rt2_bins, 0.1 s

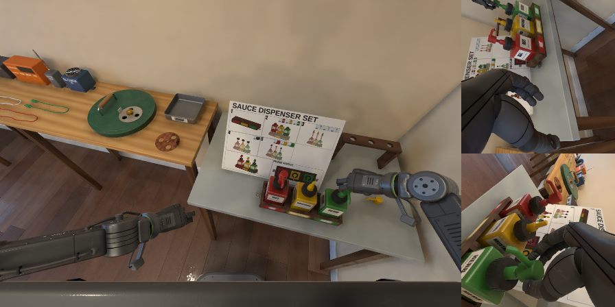R 387 -365 199, 29 -11 -95, 36 93 0, 23, tips 10 20 104, 21 55 105, 6 56 105, -8 36 47, -18 35 43. L 309 160 152, 41 11 -91, -26 97 0, 50, tips 12 -8 105, 20 -70 105, 5 -71 105, -8 -34 55, -18 -33 50. Base. Head 0 55. Camera 123 0 769, 57 0 -82, 0 -100 0

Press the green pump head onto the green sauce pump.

0 128 128 130 128 128 128 148 129 124 128 128 134 128 128 132 128 128 128 129 128 128 130 128 128 128 128 128 128 96 128 128 128 128 128 128 128 128 128 128 128 128 128 128 128 128 128 128 128 128
